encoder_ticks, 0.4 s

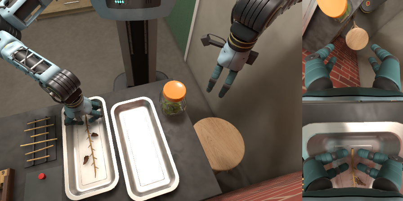R joints 64 49 -78 105 72 -87 -48, 455 -195 -6, 0 0 -100, -22 98 0, 16, tips 19 -16 108, 19 17 108, -19 16 108, -19 -16 108. L joints 104 63 -90 111 -80 98 -163, 438 257 189, 0 -1 -100, -84 54 -1, 84, tips 18 50 131, 19 -50 131, -19 -50 131, -19 50 131. Torso joints 615. Base. Camera 771 31 635, -52 2 -86, 5 100 0
2780,2607,1161,3238,2865,1061,1497,16,19,-16,108,19,17,108,-19,16,108,-19,-16,108,3227,2759,1023,3311,1139,3168,190,84,18,50,131,19,-50,131,-19,-50,131,-19,50,131,615,0,0,2048

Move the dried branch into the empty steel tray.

2818,2617,1193,3267,2906,1006,1507,28,19,-26,111,19,27,111,-19,27,111,-19,-27,111,3227,2760,1023,3311,1139,3168,191,84,18,50,131,19,-50,131,-19,-50,131,-19,50,131,615,0,0,2048
